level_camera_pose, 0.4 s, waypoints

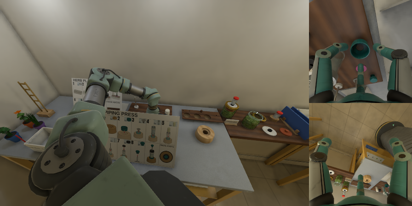R 611 329 -96, 0 100 0, -98 0 21, 142, tips 0 -82 147, 71 41 147, -71 41 147. L -12 616 507, 0 100 -1, 4 -1 -100, 69, tips 0 43 147, 37 -21 147, -37 -21 147. Base. Head 44 40. Camera 673, 0 64 76, 100 0 0
R653582226500600500402500521142t500500500i500500500m500500500 L497654377500600499504499400069t500500500i500500500m500500500 B500500500 E500500

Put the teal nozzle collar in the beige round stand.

L497659377500600500519500402052t500490500i492504500m508504500
